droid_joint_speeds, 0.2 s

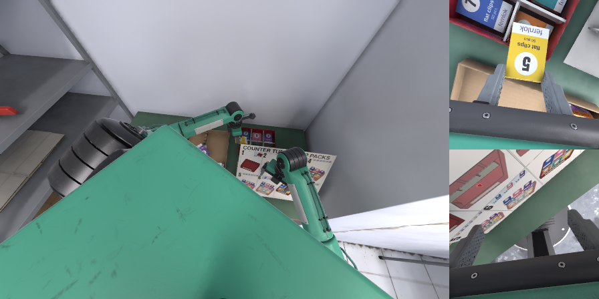R joints 24 5 -53 106 24 -115 60, 424 24 1010, 0 0 -100, 0 -100 0, 110. L joints 18 39 -29 97 45 -86 -18, 546 319 952, 10 -10 -99, -71 -70 -1, 48. Torso joints 882. Base. Camera 108 46 1658, 40 33 -85, 64 -77 0

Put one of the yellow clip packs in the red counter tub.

[0.00, 0.00, 0.00, 0.00, 0.00, 0.00, 0.00, 0.00, 0.56, -0.24, -0.52, -0.36, 0.04, -0.26, -1.17, 0.65, 0.000, 0.000, 0.000, 0.00]
